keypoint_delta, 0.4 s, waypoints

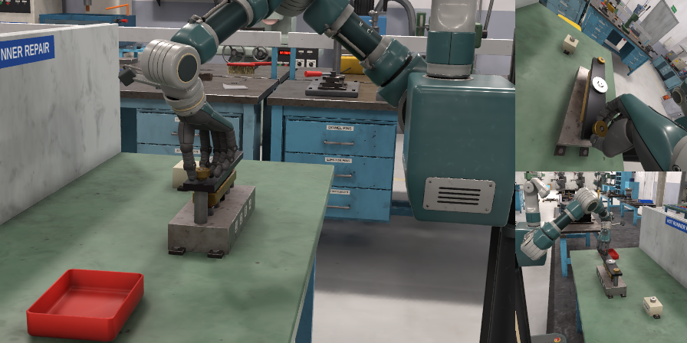R -94 306 1226, 0 100 -1, 48 0 87, 23, tips 16 27 124, 21 65 125, 4 67 125, -12 61 122, -28 63 109. Base. Camera 450, 1 24 97, 100 -2 0

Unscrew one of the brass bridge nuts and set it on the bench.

R501499498534501513470501486t499520494i499489497m500494498r500500500 B500500500
